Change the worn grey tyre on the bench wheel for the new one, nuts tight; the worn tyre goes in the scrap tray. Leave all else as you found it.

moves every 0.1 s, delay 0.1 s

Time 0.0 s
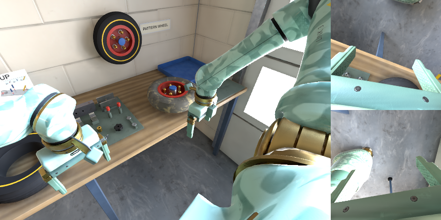C540 R538615354500600499569501572110e581507331 L453599301499600500431500427110e413533242 E453540

hold
R500497500 L500497499e501492499
R500489500e504493499 L501489499e504480499
R501481499e507487498 L501481499e507470499
R501476499e507482497 L501475499e508465498
R500473499e505480496 L500473500e507465497
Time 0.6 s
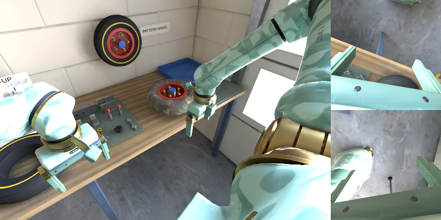C540 R536614355500600499569501572110e582508331 L452598302499600500431500427110e414528243 E453540

R500476499e504482497 L499477500e506471498
R500481500e504484499 L500481500e505476498
R500483500e503486501 L500483500e505477499
R500487500e503489502 L500487499e505480500
Re502496502 Le503488500
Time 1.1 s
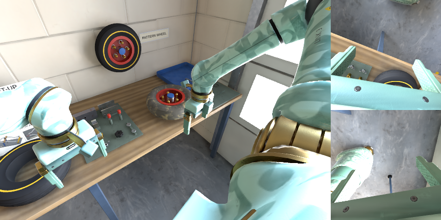C540 R534615357500600499569501573110e582511333 L450599304499600500431500427110e415525243 E453540

hold
hold
hold
hold
hold
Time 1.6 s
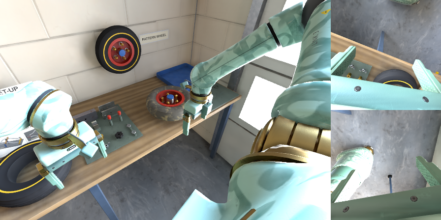C540 R534615357500600499569501572110e582512333 L450600304499600500431500427110e415525244 E453540

B502496499
L500500500 B505489497
B508481496
B511473494
B514467493
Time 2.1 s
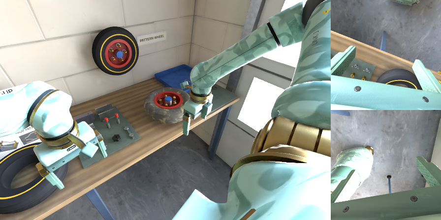C540 R534615357500600499569501572110e582511333 L450600304500600501431500427110e415525244 E453540

B517461491
B519455490
B521450489
B523446488
B524443487
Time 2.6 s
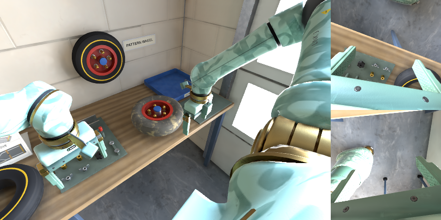C540 R534615357500600499569501572110e582511333 L450600304500600500431500427110e415525244 E453540

B525440487
B526438486
B526438486
B526438486
B526439487
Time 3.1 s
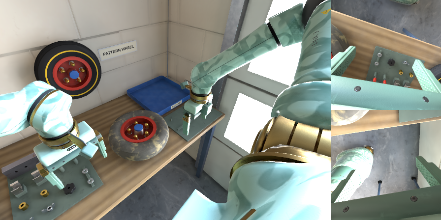C540 R534615357500600499569501572110e580511330 L450600304499600500431500427110e414525239 E453540

B525441487
B523444487
L500499499 B522447488
B520452490
B518458491
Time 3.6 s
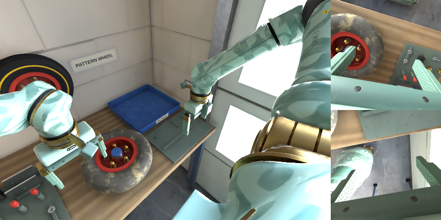C540 R534615357500600499569501572110e581511330 L449600304499600500431500427110e414525240 E453540

B516464492
B513470493
B510477494
B507484496
B503492498
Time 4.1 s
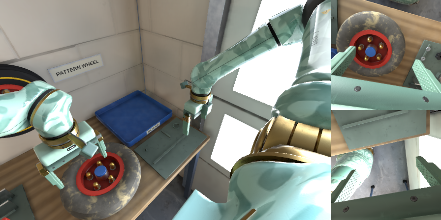C540 R534615357500600499569501572110e582511332 L449600304499600500431500427110e415525243 E453540

hold
hold
hold
hold
hold
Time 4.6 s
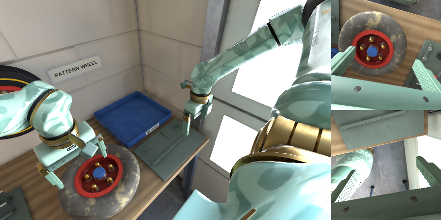C540 R534615357500600499569501572110e582511333 L450600304499600500431500427110e415525244 E453540

E508501
E532505
E565511
E595516
E611519
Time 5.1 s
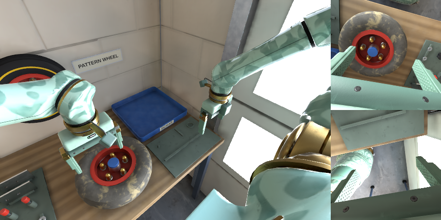C543 R570614344500600499587501550110e609510307 L474598317500600500414500450110e424524269 E469543

E609519
E589515
E556510
hold
hold
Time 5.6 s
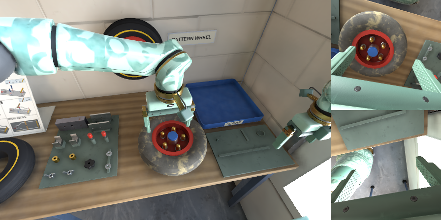C547 R609613312499600499599501515110e631509264 L509597323500600501401500485110e445522296 E491547

hold
hold
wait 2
L490501497500491500500
L478503493500480500500
L467504490500470500500
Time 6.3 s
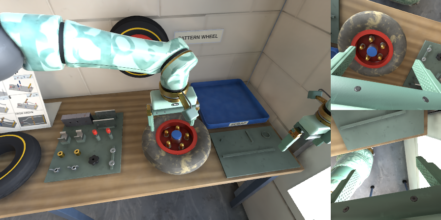C547 R609613311499600499599501514110e631509262 L505598321500600501404500471110e440522296 E491547

L459505487500463500500
L454506486500459500500
L453507486499457500500
L453507486499457500500
L453507486500457500500
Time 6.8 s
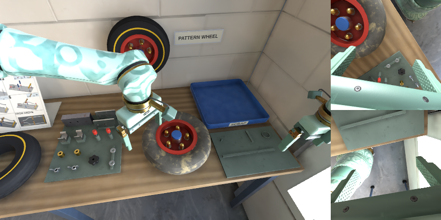C547 R610613311499600499599501514110e632509262 L481601314500600501451501413110e416523291 E491547

L454507485500457501500
L454506485499457501500
L453506486499457500500
L453507486500457500494
L453507486500457501500
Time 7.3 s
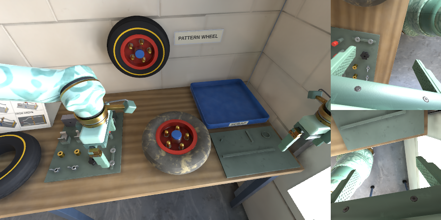C547 R610612311499600499599501514110e632509262 L455605307500600501532501405104e392527278 E491547

L454507486499457501500
L454507486499457500500
L453506485500457500500
L453506486500457501500
L454507486499457501500
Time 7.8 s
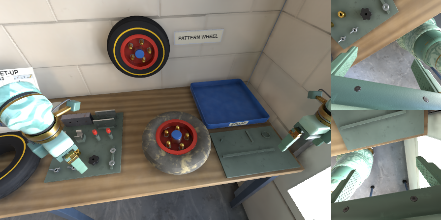C547 R610612311499600499599501514110e632509262 L429609300500600501591500459104e375533256 E491547

L454507486499457501500
L453506487500458501500
L453506486500458501500
L453507485500457501500
L454507486500457500500
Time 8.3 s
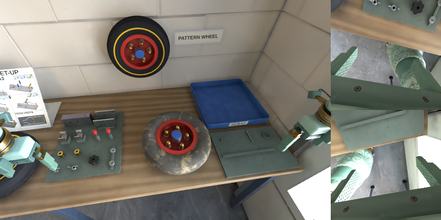C547 R610612311499600499599501514110e632509262 L406612293500600500595500532104e367538232 E491547

L454507487500458500500
L453507487499457501500
L453506486499457501500
L454506486500457501500
L454507486500458501500
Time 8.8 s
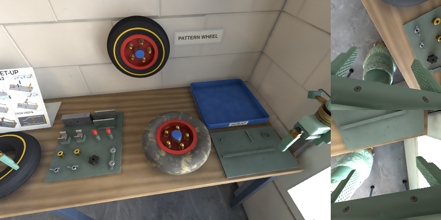C547 R610612311499600499599501514110e632509262 L380616285500600500540500592104e366540216 E491547

L455506487500459501500
L459506488500462501492
L468505490500471501500
L478503493500481500500
L489501497500490500500
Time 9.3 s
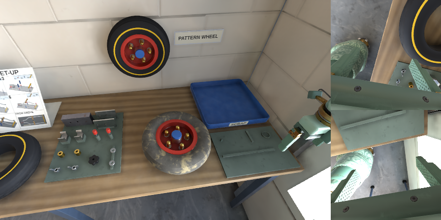C547 R610612311499600499599501514110e632509262 L358620279501600500471500596096e366540211 E491547

hold
hold
hold
hold
R501501500500501501500
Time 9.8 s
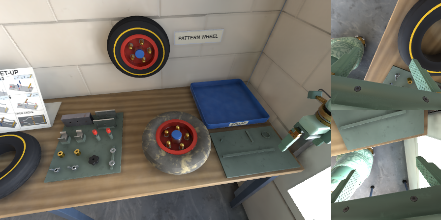C547 R610612311499600499599501514110e632509262 L357620279500600500468500595096e366540211 E491547

R502503500500503501500e506509495
R502505499500506502500e510516490
R502508499500508503500e512521487
R500511500500509504500e512528488
R496514501499509505500e513537487
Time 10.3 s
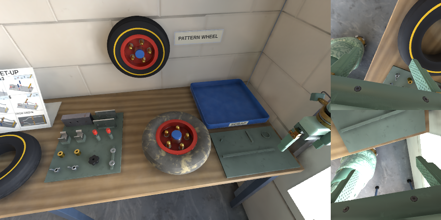C547 R610615311495600500600505504110e637519258 L357620279500600500469500595096e366540211 E491547

R491518502499510506500e511544489
R484521504498510507500e507550495
R475523508497508508500e502556499
R467523512497506507500e496559506
R458521516497504507500e488558515
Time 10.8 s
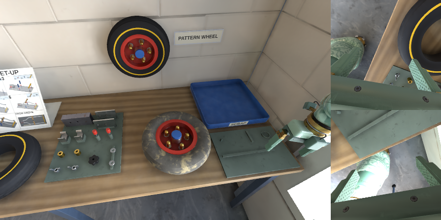C547 R601626314482598497598517487110e639547256 L357620279500600500469500595096e366540211 E491547

R449517520497502506500e481555522
R441513522498499505500e473552529
R436506524499497503500
R435500524499495501500
R435495522500493499500
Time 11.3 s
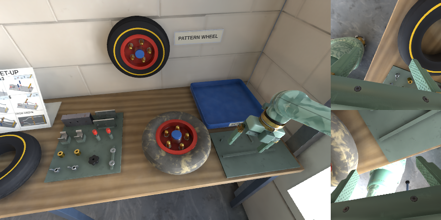C547 R570633326474596492596525487110e623574273 L357620279500600500469500595096e366540211 E491547

R438490519501491496500
R444487516503490493500
R451485514504490491500
R459483512505491490500e460498531
R467484511506492490500e465496524
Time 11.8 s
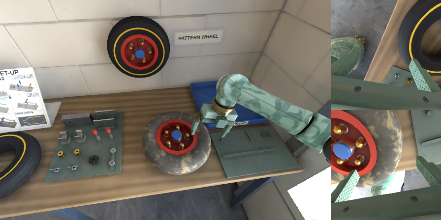C547 R540627336487599492599513505110e599577295 L357620279500600500469500595096e366540211 E491547

R475486508506494492500e472494519
R483488506505496494500
R491492503503497496500
R497497501
R499500500
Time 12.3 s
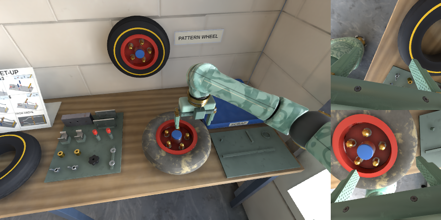C547 R529621340500600500599500515110e590575301 L357620279500600500469500595096e366540211 E491547

hold
hold
R500507502500500500475
R499515504500501500460
R498519505500502500460
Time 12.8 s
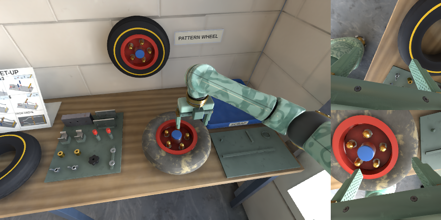C547 R529624341500600500599500514070e589576301 L357620279500600500469500595096e366540211 E491547

R497521505500501500483
R498523505501501501500
R498523505501501501471
R499520503
R499515501
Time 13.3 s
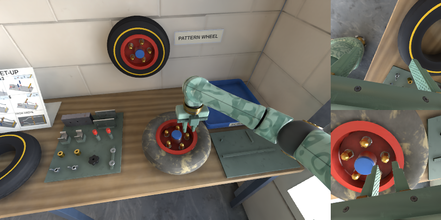C547 R528637344500600500599500512024e585582298 L357620279500600500469500595096e366540211 E491547

R500509500
hold
hold
hold
hold
R500507500500501500500
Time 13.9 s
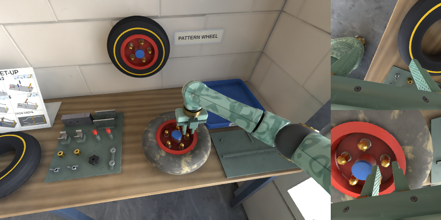C547 R528639344500600500599500512024e584583298 L357620279500600500469500595096e366540211 E491547

R499514500
R499516499
R500514499
R500508500
R500502500500500500489
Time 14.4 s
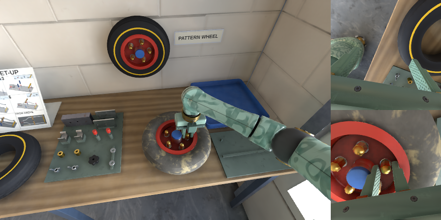C547 R527646344500600500599500511024e582586296 L357620279500600500469500595096e366540211 E491547

hold
hold
hold
R500499500500498500492
R500499500500485500492
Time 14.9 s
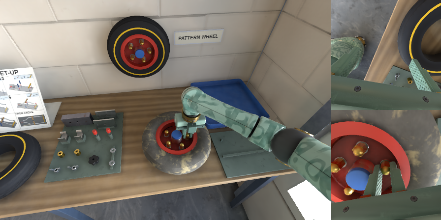C547 R527646344500600500599500516016e582586296 L357620279500600500469500595096e366540211 E491547

R500499500500469500492
R500499500500454500500
R500499500500445500500
R500499500500442499500
R500499499500442499500
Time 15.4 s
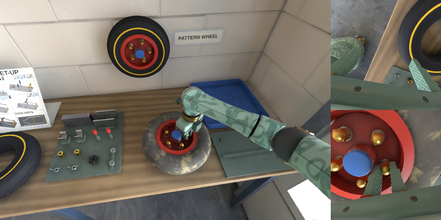C547 R527646344500600500546500589016e583585297 L357620279500600500469500595096e366540211 E491547

R500499499500442499500
R500499499500441499500e499501500
R500499499500441500500
R500499499500441500500
R500499499500441499500
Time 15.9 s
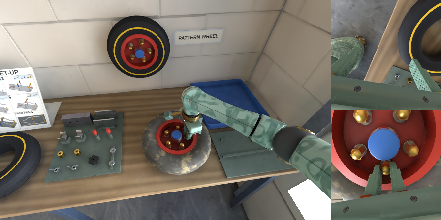C547 R527646344500600500440500580016e583584297 L357620279500600500469500595096e366540211 E491547

R500499499500441499500
R500499499499441499500
R500499499499441499500
R500499499500441500500
R500499499500442500500
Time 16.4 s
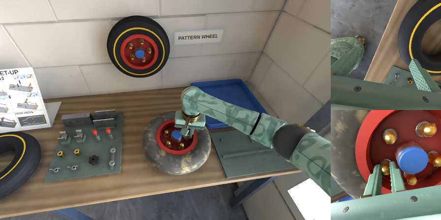C547 R527646344500600500402500480016e583583298 L357620279500600500469500595096e366540211 E491547

R500499499500442499500
R500499499500443499500
R500499499499450499500
R500499499499461499500
R500499499500478500500
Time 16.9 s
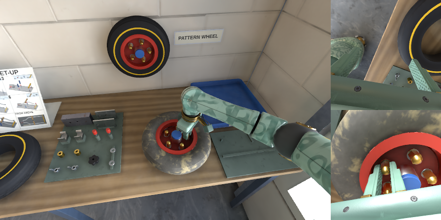C547 R527646344500600500451500413016e583583298 L357620279500600500469500595096e366540211 E491547

R500499499500493500500
hold
hold
R500499499500500500510
R500499499500500500507
hold
